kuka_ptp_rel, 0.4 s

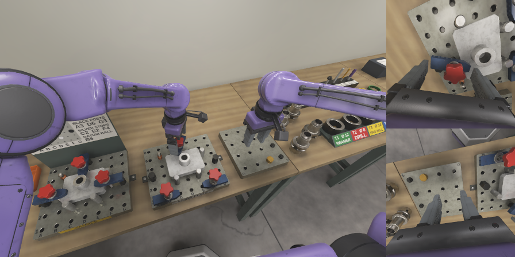R joints 139 64 44 121 -44 -96 68, 428 -273 131, 0 0 -100, -14 99 0, 42. L joints 129 -11 35 79 -8 -64 131, 513 -25 70, 0 0 -100, -92 39 0, 94. Torso joints 701. Base. Camera 126 -14 588, 64 -11 -76, -17 -99 0

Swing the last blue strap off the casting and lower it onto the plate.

R: PTP_REL {A1 0.04, A2 0.07, A3 -0.02, A4 0.05, A5 -0.01, A6 -0.03, A7 0.02}
L: PTP_REL {A1 -1.75, A2 -0.88, A3 -1.08, A4 -0.19, A5 -0.86, A6 2.36, A7 -0.41}
